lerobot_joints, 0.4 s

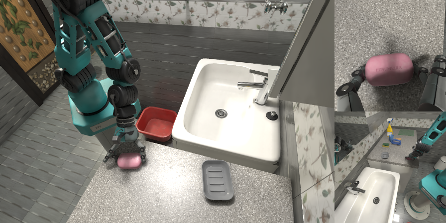R joints -35 29 143 33 -8 154, 402 67 933, 51 -30 -81, -49 -87 1, 81, tips 0 -51 123, 19 79 115, 0 45 124, -19 79 115. Camera 747 113 1518, -61 21 -76, 43 90 -10
{"j1.pos": -34.8, "j2.pos": 28.7, "j3.pos": 143.5, "j4.pos": 32.6, "j5.pos": -7.9, "j6.pos": 154.4, "grip.pos": 77, "thumb_x.pos": 0.0, "thumb_y.pos": -50.6, "thumb_z.pos": 122.5, "index_x.pos": 19.3, "index_y.pos": 78.9, "index_z.pos": 114.7, "middle_x.pos": 0.0, "middle_y.pos": 45.4, "middle_z.pos": 123.6, "ring_x.pos": -19.3, "ring_y.pos": 78.8, "ring_z.pos": 114.7}

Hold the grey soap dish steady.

{"j1.pos": -34.8, "j2.pos": 26.9, "j3.pos": 143.0, "j4.pos": 32.5, "j5.pos": -5.9, "j6.pos": 153.1, "grip.pos": 62, "thumb_x.pos": 0.0, "thumb_y.pos": -40.3, "thumb_z.pos": 123.2, "index_x.pos": 19.3, "index_y.pos": 75.1, "index_z.pos": 117.7, "middle_x.pos": 0.0, "middle_y.pos": 30.6, "middle_z.pos": 123.6, "ring_x.pos": -19.3, "ring_y.pos": 74.0, "ring_z.pos": 117.8}
